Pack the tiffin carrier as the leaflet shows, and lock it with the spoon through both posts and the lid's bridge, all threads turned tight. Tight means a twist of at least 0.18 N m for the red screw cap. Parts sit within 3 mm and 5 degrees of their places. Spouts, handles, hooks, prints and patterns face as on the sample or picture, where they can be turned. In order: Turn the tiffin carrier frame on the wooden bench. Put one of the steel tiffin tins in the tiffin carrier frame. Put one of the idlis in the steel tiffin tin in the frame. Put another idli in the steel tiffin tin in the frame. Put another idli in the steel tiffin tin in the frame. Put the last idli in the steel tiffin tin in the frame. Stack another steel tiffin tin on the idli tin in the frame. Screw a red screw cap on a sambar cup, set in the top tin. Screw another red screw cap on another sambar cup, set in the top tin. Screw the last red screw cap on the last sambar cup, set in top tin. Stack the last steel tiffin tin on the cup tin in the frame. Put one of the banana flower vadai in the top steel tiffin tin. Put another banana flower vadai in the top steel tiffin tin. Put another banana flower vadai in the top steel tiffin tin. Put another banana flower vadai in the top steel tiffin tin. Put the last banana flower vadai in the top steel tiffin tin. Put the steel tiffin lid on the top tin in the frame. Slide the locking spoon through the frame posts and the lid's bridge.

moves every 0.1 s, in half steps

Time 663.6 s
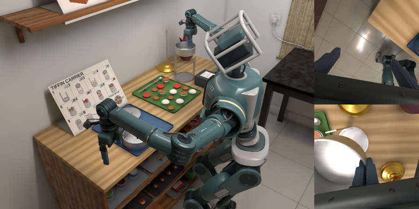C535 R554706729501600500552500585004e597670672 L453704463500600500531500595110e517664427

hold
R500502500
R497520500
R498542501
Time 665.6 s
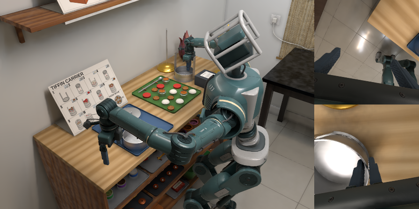C535 R554754729501600500552499585015e600682673 L453704463500600500531500595110e517664427

R500500500
hold
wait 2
R500476500
R499450498
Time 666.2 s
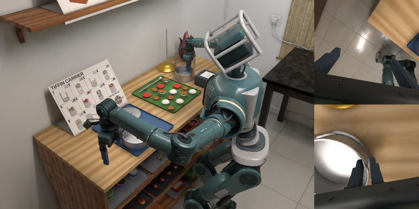C535 R554752729501600500552499585016e600682673 L453704463500600500531500595110e517664427

R498426494500504500500
R495418484498508501540
R480436455494520499540
R464462424492534499540
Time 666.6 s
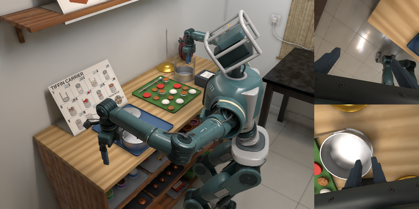C535 R552737725500600498558501581026e604679673 L453703463500600500531500595110e517664427

R455488406489542499540
R453502397486546498532
R454510394485548497500
R452510396486548495500
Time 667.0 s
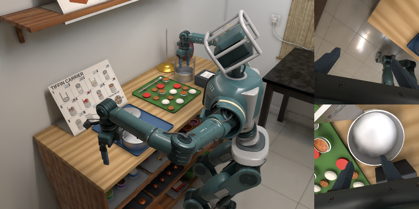C535 R542736704500599490581506558062e607680672 L453703463500600500531500595110e517664427

R451510394486548495500
R452510396488546494500e484492499
R452510396487546493500e478488502
R452510398487546493500e476490501
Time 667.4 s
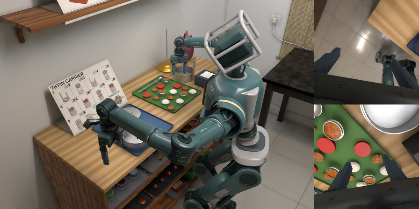C535 R532738682500598482596505527067e604679672 L453703463500600500531500595110e517664427

R453516400485544491500e468494502
R457520409488540491500e463494501
R470524432491530495500
R483526458495520496500
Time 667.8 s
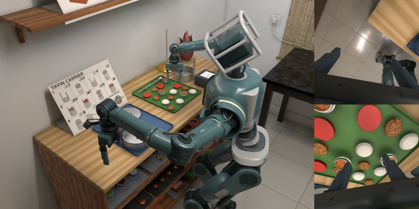C535 R523742663499597474600501498067e597678673 L453704463500600500531500595110e517664427

R491518482496510498500
hold
hold
hold
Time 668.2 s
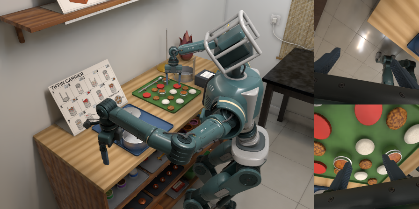C535 R522745660499596473600500494067e596678673 L453703463500600500531500595110e517664427

R501518502
R501538502
R500552500
R500554500
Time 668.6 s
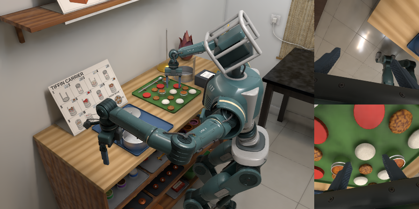C535 R522751661499596472600500494067e595679673 L453703463500600500531500595110e517664427

R500542500
R500528500
R500518500
R500516500
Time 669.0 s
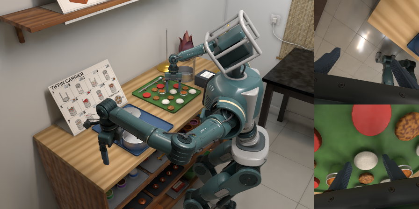C535 R522758660499596472600500494067e593681673 L453703463500600500531500595110e517664427

hold
hold
R500500500
R500500500500500500479
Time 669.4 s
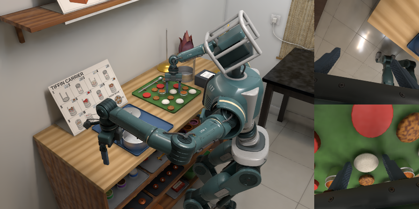C535 R522759660499596473600500494067e593681673 L453704463500600500531500595110e517664427

hold
hold
hold
hold
hold
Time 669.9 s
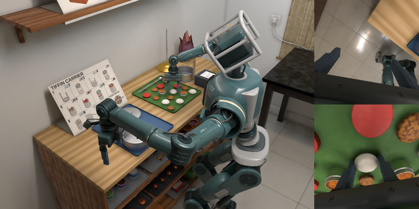C535 R522759660499596473600500494048e593681673 L453704463500600500531500595110e517664427

R500488503
R500464503
R498438517500498500500
R497422538500494500500
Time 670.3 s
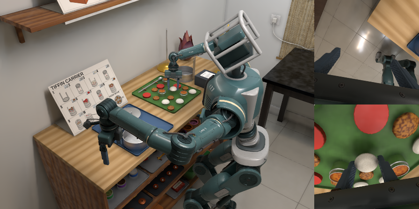C535 R522752662499596473600500495048e595680673 L453703463500600500531500595110e517664427

R495424565500490500500e496478498
R493442586500488500500
R502456597502486499500
R519462599502484499500
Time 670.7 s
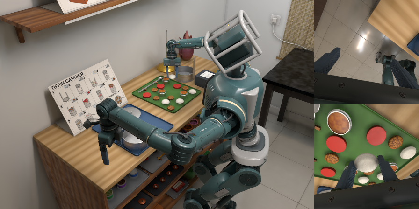C535 R521740676500596473600500501048e592677672 L453703463500600500531500595110e517664427

R542464594500482500500
R562464583500482500500
R576466572500484500500
R583468562500486500500
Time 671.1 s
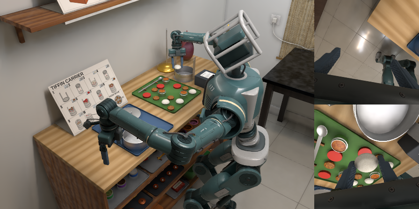C535 R533731697504596472599500516048e594676672 L453704463500600500531500595110e517664427

R579472550502488499500
R561480533502490499500
R540488519
R517496509500496500500
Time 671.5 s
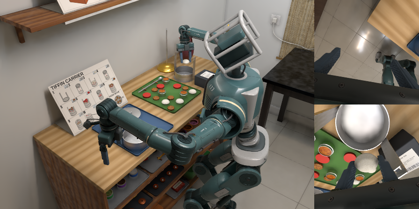C535 R546727705506596473597500522048e601677673 L453703463500600500531500595110e517664427

hold
hold
hold
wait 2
R499500498
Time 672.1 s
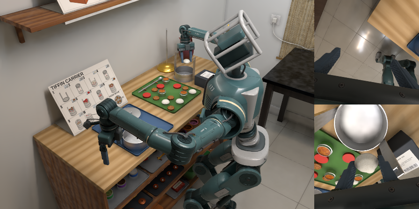C535 R547727705507596473597500523048e601677673 L453704463500600500531500595110e517664427

hold
hold
hold
R500520500
R500542500
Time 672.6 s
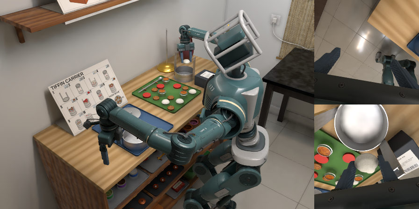C535 R547727705506596473597500523048e601677673 L453703463500600500531500595110e517664427

R502562499
R500574500
R500582500
R500578500e486508501
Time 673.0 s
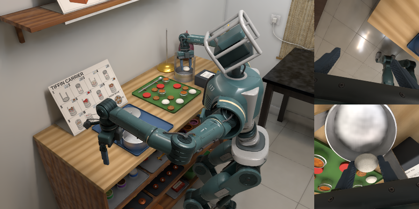C535 R547743705507596473597500524048e601680673 L453703463500600500531500595110e517664427

R500566500500502500500
R498550501
R500536500
R500524500
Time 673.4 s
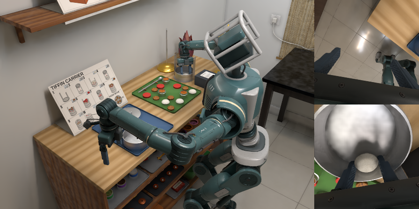C535 R547754705507596473597500523048e598682673 L453704463500600500531500595110e517664427

R500518500
R500516500500500500507
R500510500
hold
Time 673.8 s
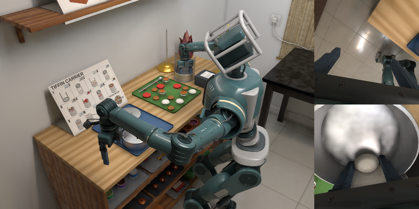C535 R547758705507596473597500523055e597683673 L453703463500600500531500595110e517664427

hold
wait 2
R500478500
R500452500
R499424498500498500500
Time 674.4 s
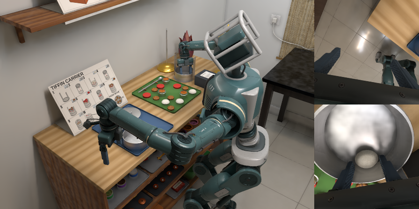C535 R547755705507596473597500523055e599682673 L453703463500600500531500595110e517664427

R498408494500494500500
R490404480501484502500
R481416466504474502504
R471448446505458504500
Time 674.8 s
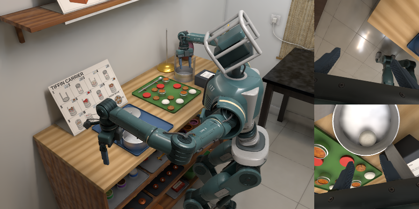C535 R545734701508597475594501533059e602679673 L453703463500600500531500595110e517664427

R463482430505446504500
R470508422504438502500
R483524422503436500500e502498499
R501530423503434500500e512498499
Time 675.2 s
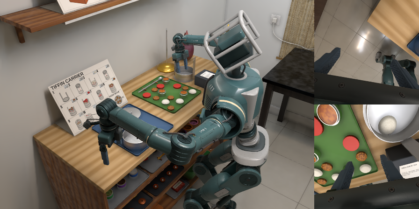C535 R539734685516597484571500571059e602678673 L453704463500600500531500595110e517664427

R516528427502436499500
R533528429499436496500
R545530430498436494500
R551528435496440495500
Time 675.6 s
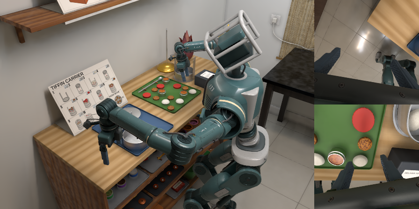C535 R544740672523597493536499593059e607680672 L453704463500600500531500595110e517664427

R551524442496446495500
R543518457498460494500
R529512472498474494500
R515506486498488497500
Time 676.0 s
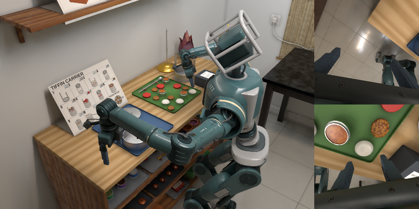C535 R553744661527596500501500600059e612682672 L453703463500600500531500595110e517664427

hold
R500500500500500500500
hold
R500502500
R500518500
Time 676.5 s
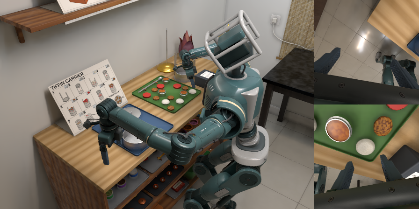C535 R554745659528596501497500600059e612683671 L453704463500600500531500595110e517664427

R498536501
R498548501
R500552500
R500542500
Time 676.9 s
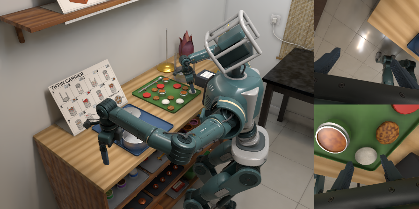C535 R554754660528596501497500600059e610683672 L453704463500600500531500595110e517664427

R500528500
R500520500
R500516500
hold
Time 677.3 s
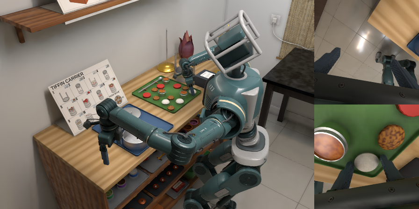C535 R555759660528596501497500600059e609683672 L453703463500600500531500595110e517664427

R500502500
R500500500500500500487
hold
hold
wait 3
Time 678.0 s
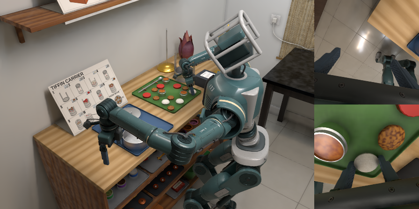C535 R555759660528596501497500600051e609683672 L453704463500600500531500595110e517664427

hold
hold
R500496500
R500478500
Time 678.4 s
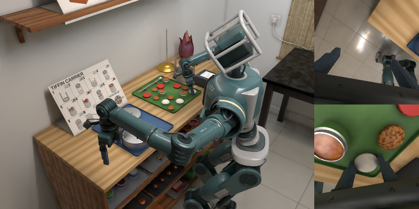C535 R555759660528596501497500600048e609683672 L453704463500600500531500595110e517664427

R498452501
R499424506
R501406512500498500500
R501398524500496500500
